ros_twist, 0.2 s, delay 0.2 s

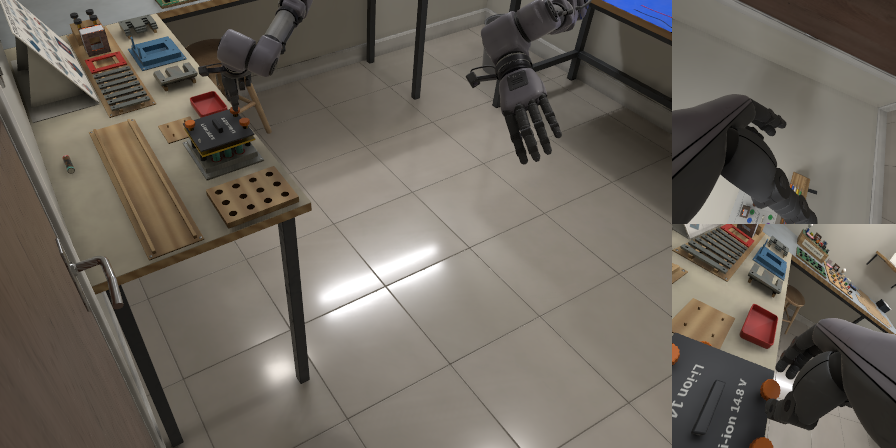R 216 -413 922, 0 0 -100, -83 -56 0, 34, tips 15 22 124, 23 71 125, 5 71 126, -11 40 66, -27 37 59. L 480 332 1119, 34 53 -78, -92 2 -39, 96, tips 15 12 123, 26 -105 124, 5 -106 125, -16 -106 122, -40 -102 103. Base. Camera 1427 305 1778, -68 -25 -69, -32 95 -2

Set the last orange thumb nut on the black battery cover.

right_twist: {linear: {x: 0.000, y: 0.000, z: 0.000}, angular: {x: 0.00, y: 0.00, z: 0.00}}
right_gripper: {position: 0.037}
right_thumb: {thumb_x: -0.001, thumb_y: -0.025, thumb_z: 0.008}
right_index: {index_x: 0.002, index_y: 0.033, index_z: 0.007}
right_middle: {middle_x: 0.000, middle_y: -0.030, middle_z: -0.023}
right_ring: {ring_x: 0.000, ring_y: 0.000, ring_z: 0.000}
right_little: {little_x: 0.000, little_y: 0.000, little_z: 0.000}
left_twist: {linear: {x: 0.000, y: 0.000, z: 0.000}, angular: {x: 0.00, y: 0.00, z: 0.00}}
left_gripper: {position: 0.096}
left_thumb: {thumb_x: 0.000, thumb_y: 0.000, thumb_z: 0.000}
left_index: {index_x: 0.000, index_y: 0.000, index_z: 0.000}
left_middle: {middle_x: 0.000, middle_y: 0.000, middle_z: 0.000}
left_ring: {ring_x: 0.000, ring_y: 0.000, ring_z: 0.000}
left_little: {little_x: 0.000, little_y: 0.000, little_z: 0.000}
cmd_vel: {linear: {x: 0.000, y: 0.000}, angular: {z: 0.00}}
